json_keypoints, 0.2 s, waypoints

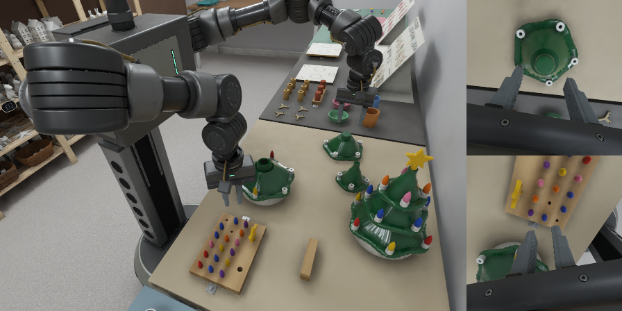R 458 -150 951, 0 0 -100, -76 -65 0, 21. L 632 339 948, 0 0 -100, -100 -2 0, 56. Base. Camera 723 -514 1460, -44 64 -63, 86 51 -8
{"right": {"points": [458.8, -150.6, 1071.5, 474.1, -136.6, 951.5, 442.6, -163.4, 951.5]}, "left": {"points": [631.9, 338.6, 1067.9, 593.9, 338.1, 947.9, 669.8, 339.7, 947.9]}, "base": [0.0, 0.0, 0.000]}

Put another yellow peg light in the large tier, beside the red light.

{"right": {"points": [460.9, -199.1, 1042.5, 474.9, -183.8, 922.5, 446.2, -213.6, 922.5]}, "left": {"points": [632.1, 338.3, 1067.6, 594.0, 337.9, 947.7, 669.9, 339.5, 947.6]}, "base": [0.1, 0.0, 0.000]}
